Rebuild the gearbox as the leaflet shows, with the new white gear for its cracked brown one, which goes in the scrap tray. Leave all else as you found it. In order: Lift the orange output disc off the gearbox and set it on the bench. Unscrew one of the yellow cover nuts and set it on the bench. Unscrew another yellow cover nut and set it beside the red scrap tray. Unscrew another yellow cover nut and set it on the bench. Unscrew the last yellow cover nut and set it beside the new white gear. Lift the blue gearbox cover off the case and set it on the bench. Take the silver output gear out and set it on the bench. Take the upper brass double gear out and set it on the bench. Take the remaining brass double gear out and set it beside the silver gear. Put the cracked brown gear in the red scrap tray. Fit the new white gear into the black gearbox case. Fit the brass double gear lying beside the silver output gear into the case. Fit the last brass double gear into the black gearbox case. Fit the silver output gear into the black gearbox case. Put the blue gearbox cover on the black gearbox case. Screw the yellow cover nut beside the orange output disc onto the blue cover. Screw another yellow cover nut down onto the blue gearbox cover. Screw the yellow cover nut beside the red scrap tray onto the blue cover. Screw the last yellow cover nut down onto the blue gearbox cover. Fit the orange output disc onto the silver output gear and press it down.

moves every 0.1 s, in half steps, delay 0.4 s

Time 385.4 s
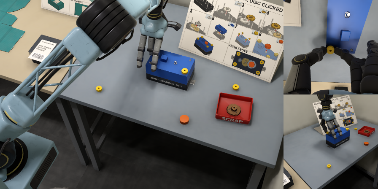C553 R495792524500600500463500407018t500477675i530611668m500519678r470613666e467666427

Ri500504497r500505495
hold
hold
R500498500500538500500i500508493r500503498
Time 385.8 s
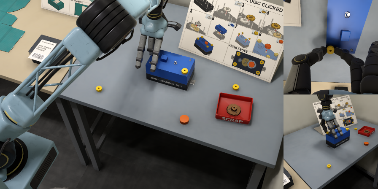C553 R495792524500600500463500407018t500477675i530616665m500519678r470620661e467666427

R500498500500576500500i500508493
R498498501500594500500
R498498501500596500500
R498498500500596498500
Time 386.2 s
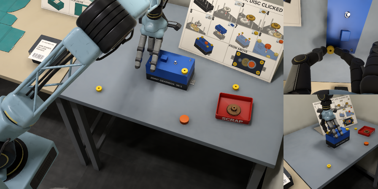C553 R495793524500600500460500408018t500477675i530619662m500519678r470625656e466665428

R498496500500594498500
R498496501500594500500
R500498502500596500500
R500498502500596500500
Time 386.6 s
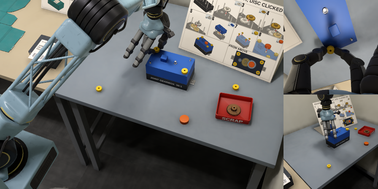C553 R495793524500600500411500455018t500477675i530626656m500519678r470627655e459660434

R498496501500596500500
R500498502500596500500
R500496502500594498500
R500496502500594498500
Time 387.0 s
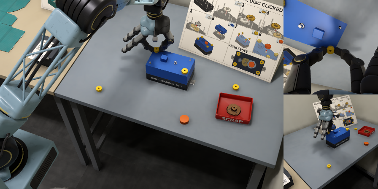C553 R495793524500600500403500524018t500477676i530626655m500519678r470626655e452657439

R500498502500596500500
R500498502500596500500
R500496502500598500500
R500496502500600500500e470496524
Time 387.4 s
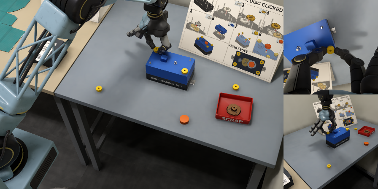C553 R495792524500600500443500582018t500477676i530627655m500519678r470626655e445654445

R500496502500600500500
R500496502500598500500
R500498502500598500500
R500498502500600500500
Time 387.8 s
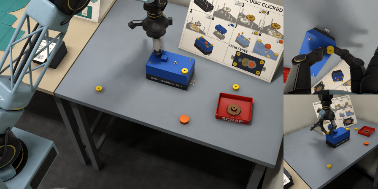C553 R495793524500600500512500599018t500477676i530627655m500519678r470626655e439653451

R500498502500600498500
R498498501500600498500
R498498501500598500500
R500498502500596500500
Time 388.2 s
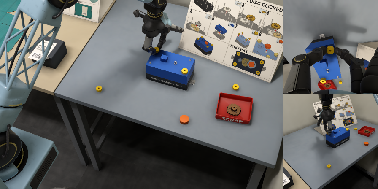C553 R496793524499600500576500565018t500477676i530627655m500519678r470626655e432653457

R500498502500596500500
R498498501500596500500
R498498501500596500500
R498498501498592500500
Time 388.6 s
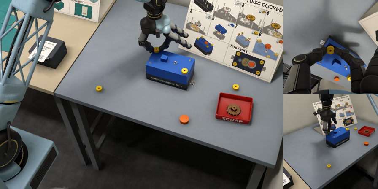C553 R496793524500600501600500496018t500478676i530627655m500519678r470626655e425654464

R498498501500584500500
R500498502500574500500
R498502500500562502500
R498500500500542502500
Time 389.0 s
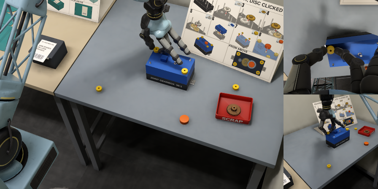C553 R495793524500600501572500431018t500478676i530627655m500520678r470626655e418656470

R498500500500518500500m500476490
hold
R498500500
hold
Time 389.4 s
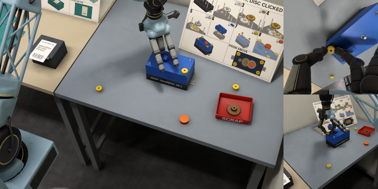C553 R495793524500600500529500404018t500479675i530627655m500520679r470626655e414658474

Rt500507498m500488496
R498498500t500501500m500499500
Rt500499500m500501500
R498498500
R498480500t500499499m500500499
R500450498t500499499m500500499
